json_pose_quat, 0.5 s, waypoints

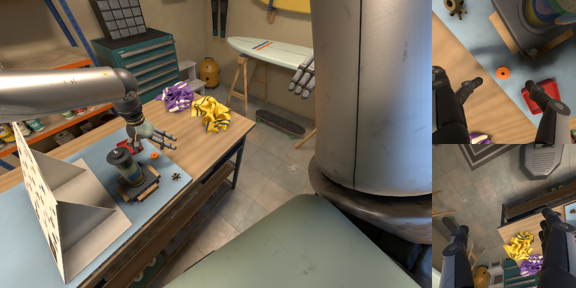R 347 -502 362, 0 0 -100, 0 100 0, 126, tips 0 -75 145, 23 74 147, 0 74 147, -23 74 147. L 618 -11 85, 1 -1 -100, 35 94 0, 77, tips 0 48 145, 23 -100 131, 0 -46 146, -23 -102 129. Base. Camera 123 -41 579, 57 -33 -75, -50 -87 0
{"right": {"position": [0.347, -0.502, 0.362], "rotation": [0.001, 0.000, -1.000, -0.001], "gripper": 0.126, "thumb": [0.000, -0.075, 0.145], "index": [0.023, 0.074, 0.147], "middle": [0.000, 0.074, 0.147], "ring": [-0.023, 0.074, 0.147]}, "left": {"position": [0.618, -0.011, 0.085], "rotation": [0.005, 0.175, 0.984, -0.003], "gripper": 0.077, "thumb": [0.000, 0.048, 0.145], "index": [0.023, -0.100, 0.131], "middle": [0.000, -0.046, 0.146], "ring": [-0.023, -0.102, 0.129]}, "base": [0.000, 0.000, 0.000]}

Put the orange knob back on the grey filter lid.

{"right": {"rotation": [0.001, 0.000, -1.000, 0.000]}, "left": {"position": [0.619, -0.016, 0.042], "gripper": 0.041, "thumb": [0.000, 0.030, 0.145], "index": [0.023, -0.103, 0.129], "middle": [0.000, -0.025, 0.146], "ring": [-0.023, -0.103, 0.129]}}
